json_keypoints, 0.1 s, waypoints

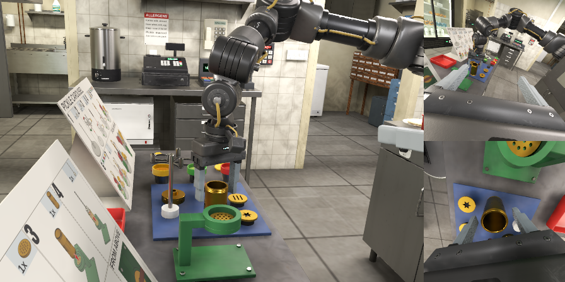R 580 -280 93, 0 0 -100, 96 26 0, 76. L 447 83 329, 7 -99 -15, -99 -8 8, 110. Camera 836 415 431, -31 -90 -29, -95 31 5
{"right": {"points": [579.5, -280.3, 213.3, 533.3, -293.1, 93.3, 625.8, -267.8, 93.3]}, "left": {"points": [438.0, 201.6, 346.8, 382.1, 77.7, 334.7, 511.2, 88.7, 324.0]}}

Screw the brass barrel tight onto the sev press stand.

{"right": {"points": [580.1, -279.7, 213.7, 552.6, -287.7, 93.9, 606.5, -273.0, 93.5]}, "left": {"points": [437.9, 201.6, 346.9, 381.9, 77.8, 334.8, 511.0, 88.7, 324.0]}}
